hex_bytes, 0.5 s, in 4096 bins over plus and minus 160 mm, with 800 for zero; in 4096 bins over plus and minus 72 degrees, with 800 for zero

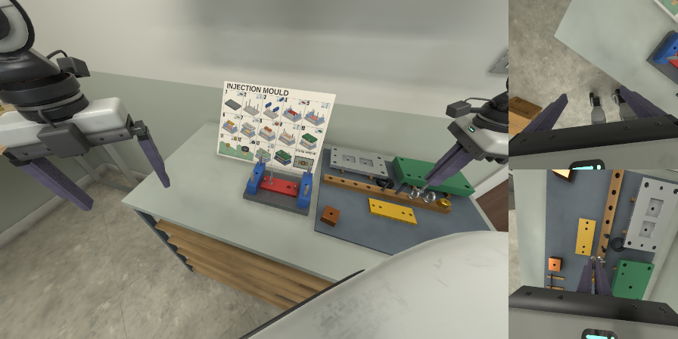R 491 346 312, 1 100 0, 31 -1 95, 7. L -250 264 209, 0 100 0, 92 0 40, 128. Base. Camera 488, 0 70 71, 100 0 0

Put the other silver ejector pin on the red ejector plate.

DE571780B800800800FFF800800800800800800000800800800
